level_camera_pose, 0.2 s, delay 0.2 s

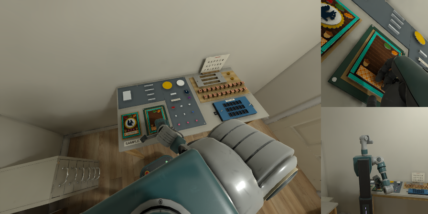R -8 658 203, 2 100 -6, -22 7 97, 17, tips 17 25 106, 17 69 108, 6 44 73, -10 40 65, -21 39 58. Base. Head -28 60. Camera 666, 0 87 49, 100 0 0
R498665301502600494478507597017t500500500i500500500m500500500r500500500l500500500 B500500500 E500500

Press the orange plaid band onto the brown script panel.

R498667300501600493478507597017i500500501r499500501l500500501
